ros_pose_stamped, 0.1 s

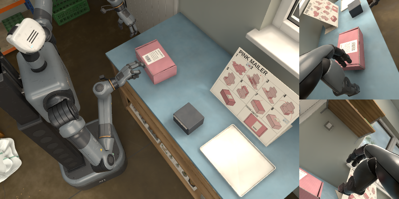R 466 -35 203, 85 7 -53, 52 5 85, 60, tips 17 8 124, 27 85 125, 6 85 124, -13 40 66. L 513 265 201, -10 14 -98, -54 83 18, 60, tips 17 -8 124, 27 -85 124, 6 -85 124, -13 -40 67. Base. Camera 253 -836 1288, 15 49 -86, 91 -40 -7
right_pose: {position: {x: 0.4656, y: -0.0347, z: 0.2027}, orientation: {x: 0.588, y: 0.646, z: 0.357, w: 0.330}}
right_gripper: {position: 0.0600}
right_thumb: {thumb_x: 0.0167, thumb_y: 0.0085, thumb_z: 0.1240}
right_index: {index_x: 0.0270, index_y: 0.0849, index_z: 0.1247}
right_middle: {middle_x: 0.0056, middle_y: 0.0851, middle_z: 0.1245}
right_ring: {ring_x: -0.0131, ring_y: 0.0401, ring_z: 0.0664}
left_pose: {position: {x: 0.5133, y: 0.2645, z: 0.2014}, orientation: {x: 0.283, y: -0.955, z: -0.084, w: 0.029}}
left_gripper: {position: 0.0601}
left_thumb: {thumb_x: 0.0169, thumb_y: -0.0085, thumb_z: 0.1235}
left_index: {index_x: 0.0271, index_y: -0.0851, index_z: 0.1244}
left_middle: {middle_x: 0.0056, middle_y: -0.0851, middle_z: 0.1244}
left_ring: {ring_x: -0.0131, ring_y: -0.0401, ring_z: 0.0667}
base: {forward: 0.0000, left: 0.0000, turn_left: 0.000}

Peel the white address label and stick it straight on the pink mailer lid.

finished: true
